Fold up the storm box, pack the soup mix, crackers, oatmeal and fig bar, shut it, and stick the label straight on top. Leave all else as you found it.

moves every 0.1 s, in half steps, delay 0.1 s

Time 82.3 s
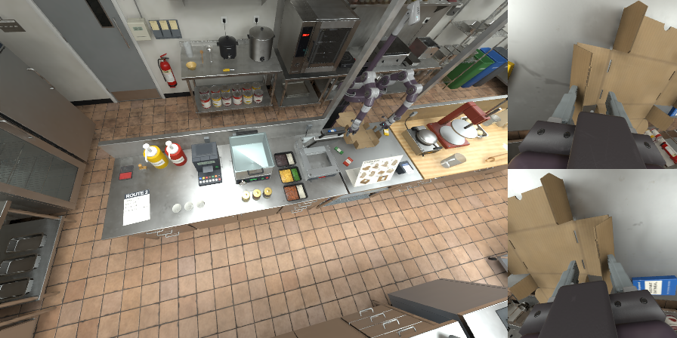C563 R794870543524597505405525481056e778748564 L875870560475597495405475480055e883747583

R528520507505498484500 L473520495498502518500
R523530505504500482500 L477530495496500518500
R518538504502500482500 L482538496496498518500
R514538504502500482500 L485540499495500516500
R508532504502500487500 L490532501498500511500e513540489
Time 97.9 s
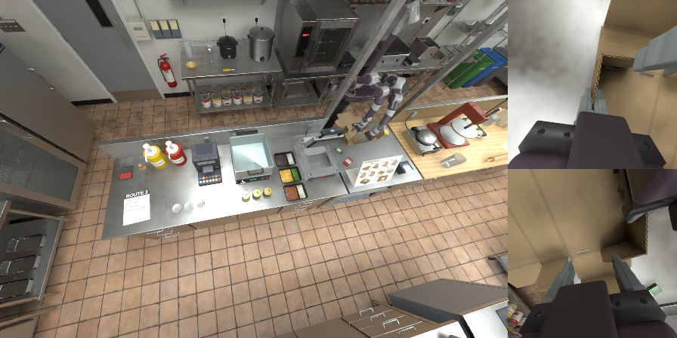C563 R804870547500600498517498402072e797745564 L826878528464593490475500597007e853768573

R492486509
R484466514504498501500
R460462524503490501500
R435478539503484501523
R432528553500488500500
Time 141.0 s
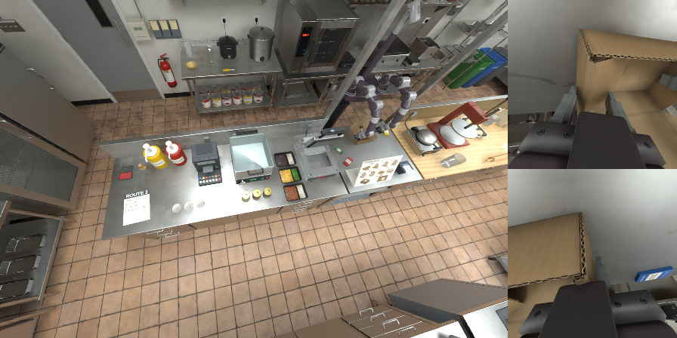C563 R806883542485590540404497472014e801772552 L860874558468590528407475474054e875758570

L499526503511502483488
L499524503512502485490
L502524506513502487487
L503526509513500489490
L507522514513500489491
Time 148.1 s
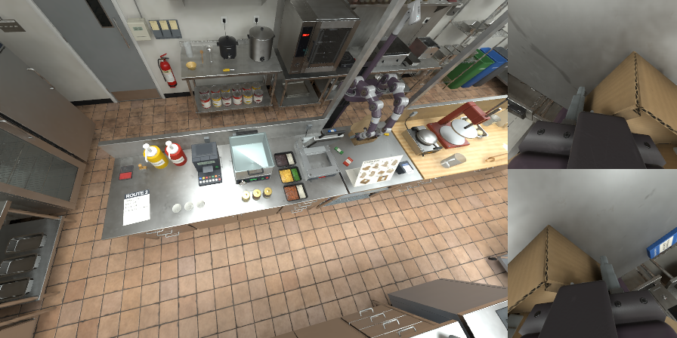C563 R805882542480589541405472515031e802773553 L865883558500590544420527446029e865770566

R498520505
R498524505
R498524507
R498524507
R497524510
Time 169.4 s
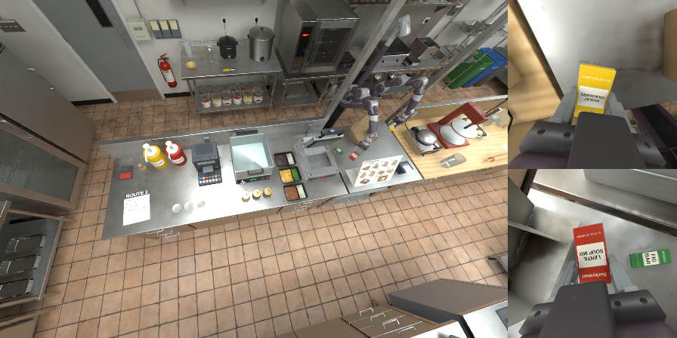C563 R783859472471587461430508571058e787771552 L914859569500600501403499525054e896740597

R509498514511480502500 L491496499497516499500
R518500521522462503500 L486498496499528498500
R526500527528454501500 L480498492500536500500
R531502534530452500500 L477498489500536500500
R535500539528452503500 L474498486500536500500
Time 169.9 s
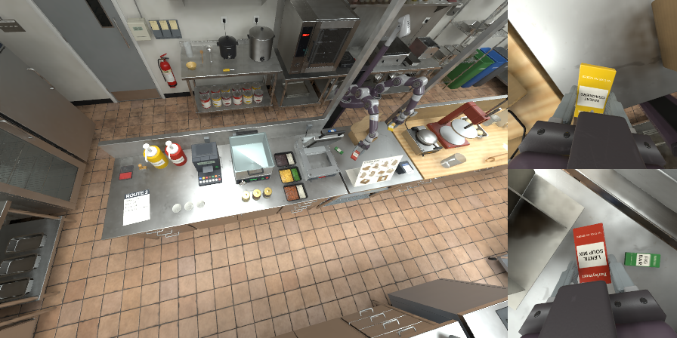C563 R787859476479592469414497550058e787769552 L911859567500600500411500545054e894740596

R538500542528450503500 L470498487500536500500
R542500549528440497500 L470498485500536500500
R547502556529430492500 L467498484500536500500
R548500560528424490500 L467498484500536500500
R547500564528424488500 L467498484498536501500
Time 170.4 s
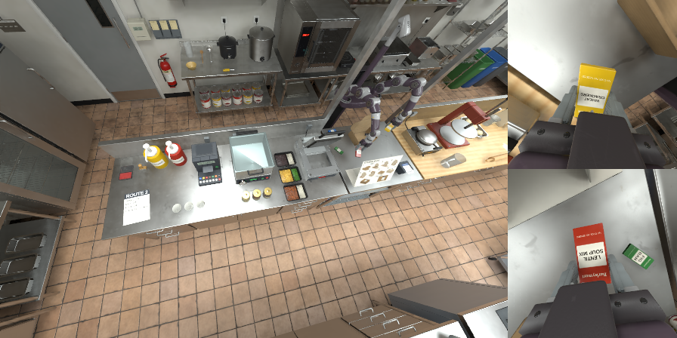C563 R797860487491598483400491504058e789765553 L905859563500600501428500569054e889740593

R548500566522424484500 L470498485498536501500
R549500568516424480500 L471498484500534500500
R547498570513424476500 L472498486500534500500
R544496572509426476500 L475498489500536500500
R545498575504428473500 L480498492498536501500
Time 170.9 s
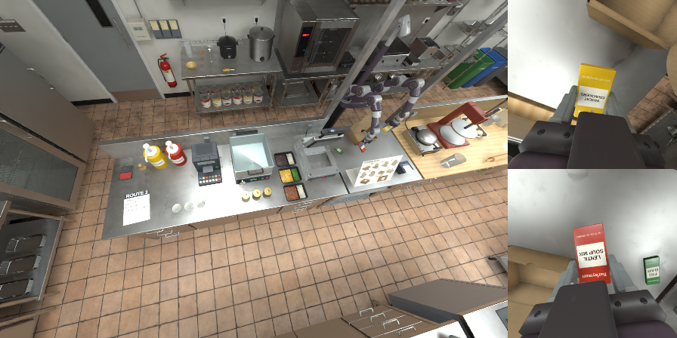C563 R810861505513599503425511435058e789760556 L897859559500600501456500590054e885740591

R546498577498430471500 L485498494498532501500
R544496580494430470500 L492498496500520500500
R542496579492432471500
R538496574489442474500 L499498503
R534498573488452477500
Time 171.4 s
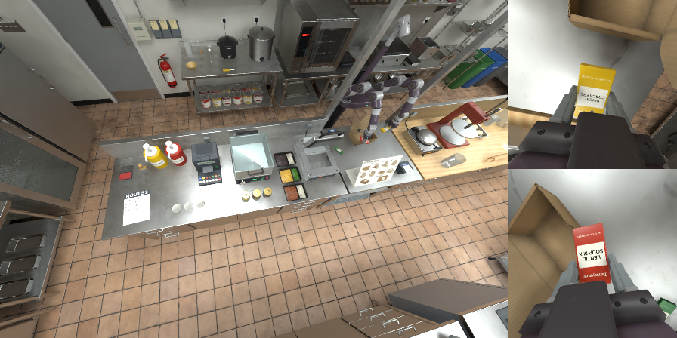C563 R822860524532594513481519404058e790754561 L894859557500600501474499597054e883741590

R531498572487458479500
R530496568487460479500
R526496559486458477500
R518506547487462479500
R510542528492476488500
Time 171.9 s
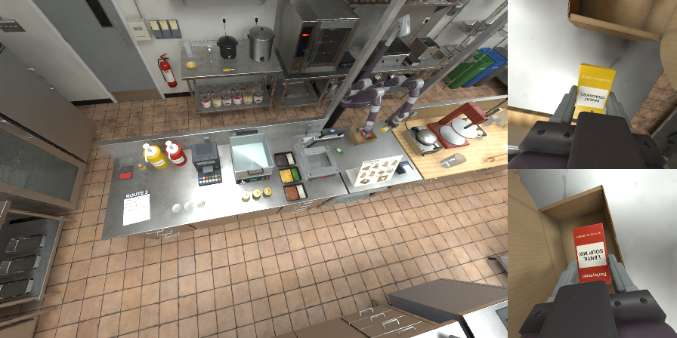C563 R829860540544588515521507402058e791751567 L894859557500600501474499596054e883741590

R502576512
R499598504
R498592501
R497564503
R496532501
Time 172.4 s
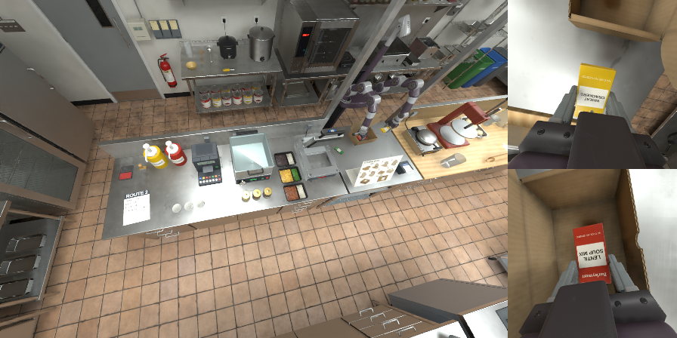C563 R830881543546587517528504404058e793766562 L894859557500600501474499596054e883741590

R498514501
R499508503
R499504503
R499502503500500500519
hold
hold
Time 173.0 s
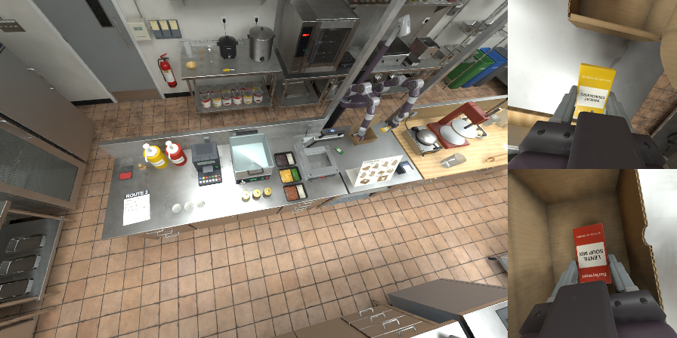C563 R830884543546587517528504404058e794770561 L894859557500600501474499596054e883741590

hold
hold
hold
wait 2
R500448500
R499396498
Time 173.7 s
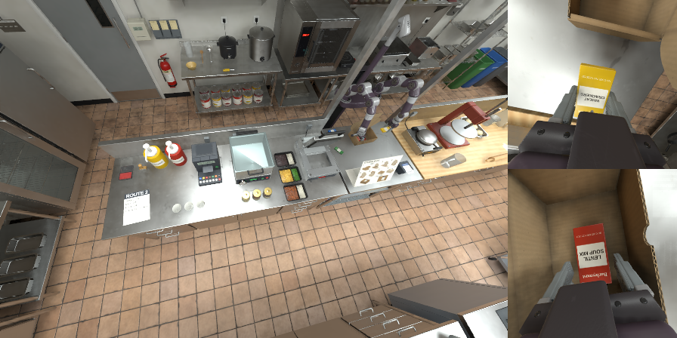C563 R830884543546587517528504404077e794771561 L894859557500600501474500596054e883741590

R499370498
R494380500e485406530 L494496502e500502500
R464424493499500509500e493450515 L468498494e482500491
R428476482498502518500 L433500485
R393504471497502522500 L399500476
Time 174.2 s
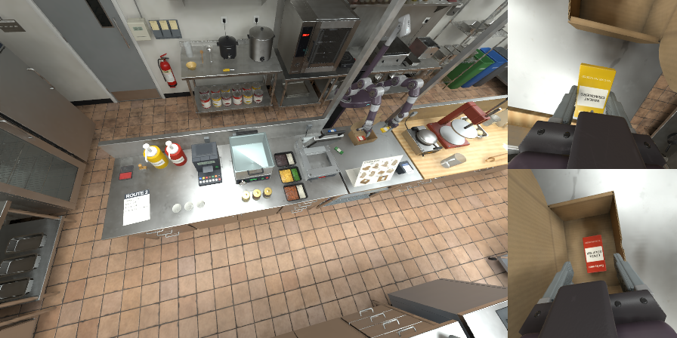C563 R828859542544589515527503404077e790749569 L892859557500600500474500596054e881740589

R368508467496502525500 L376498471
R353508466494502525500 L360498468499500503500
R351508467495504527503 L352500469
R362508469495504527500 L354500470
R380510478495502527500 L366500472
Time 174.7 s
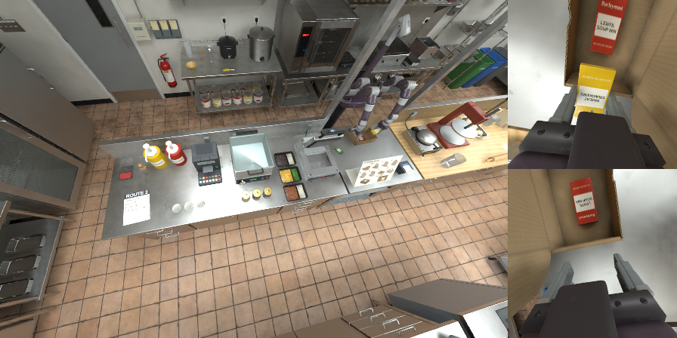C563 R795860533526596511524504403080e777747566 L861859549501600501474500596054e862742585

R406516509495500521500 L388502477
R426522542493498515500 L414508483
R431528577494498513500 L451536494
R430532598494496513500 L484566501
R431534608494496513500 L499588504
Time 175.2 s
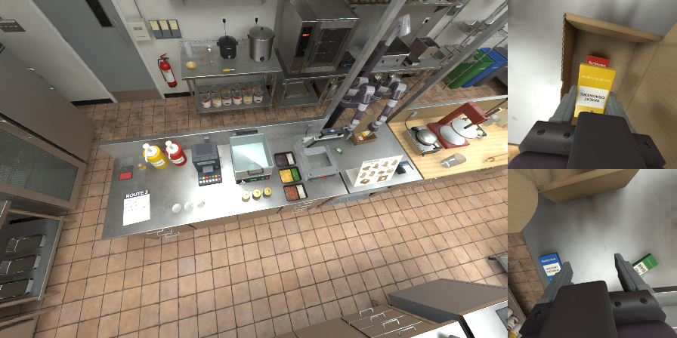C563 R771865538511599505524503403080e767746568 L835863543501600501474500596054e846749582

R438532608494498513500 L501588504
R448526594496498512500 L501564504
R458520576496496512503 L503534501
R478512546 L503516501
L503510503
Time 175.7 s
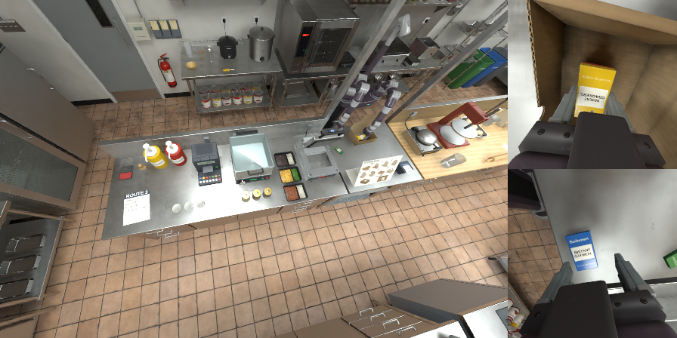C563 R756873561502600500527500404083e759747575 L835881543500600500474500596054e844762576

R501502508
L503500501500500500521
hold
hold
hold
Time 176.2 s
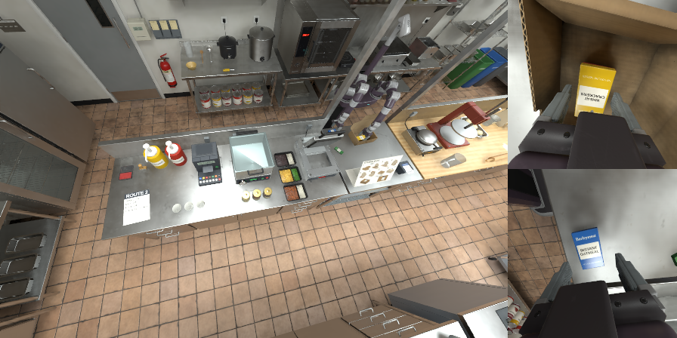C563 R755874563500600500527500404083e758747575 L835882543500600500474500596075e844763576

hold
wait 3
L503498503
R503498503
hold
hold
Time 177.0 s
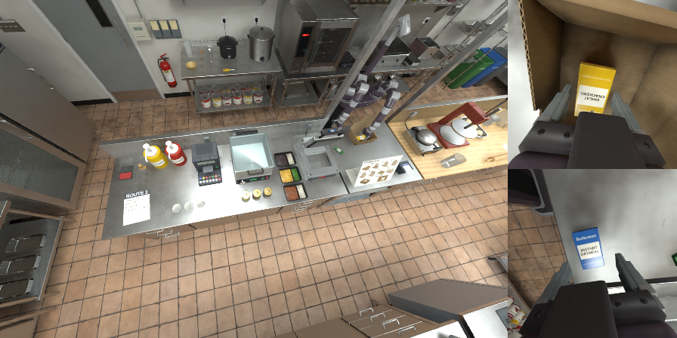C563 R755874564500600500527500404083e758747575 L835882543500600500474500596075e844763576

hold
R508526510500498500500 L503456501
R514554516500496500500 L504410499
R513562514498496501500e510564503 L504386499e508452518
R507552508e506554506 L511390502e517422538
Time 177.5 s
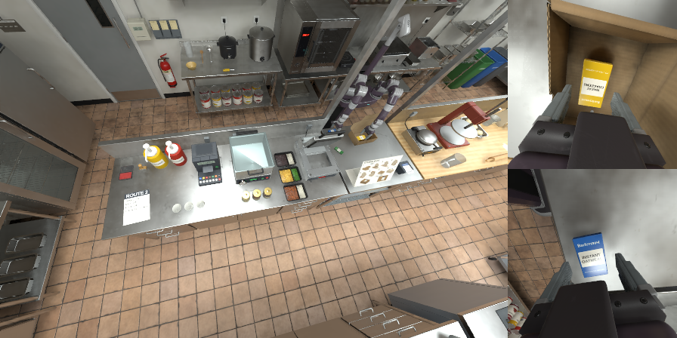C563 R757881565500600501529501404083e759752574 L835871543500600500474500596075e845756578

R503530503 L550420510e537436527
R501506502500500500494 L591458517500496500494
L616486524
R503498501500500500494 L612490523502496499494
L571494516502496499500
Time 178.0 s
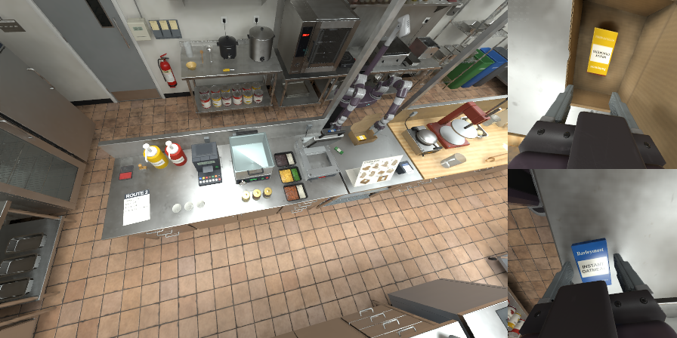C563 R757887566500600500530500404073e759760575 L853857546499600500472500596064e856742585

R501498502498500501494 L529498509502498499497
R499498503
R499498503500500500494 L499498503499500498500
hold
R501498502500500500494
